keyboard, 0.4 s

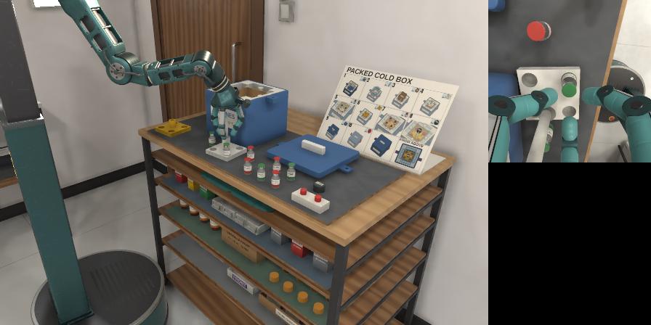R -63 474 1202, -1 100 0, -95 -1 -32, 32, tips 0 -24 153, 21 12 152, -21 12 153. Base. Camera 1438, 0 44 90, 100 0 0

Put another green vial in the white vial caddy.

> a25 r64 w39 i7 e2 l8
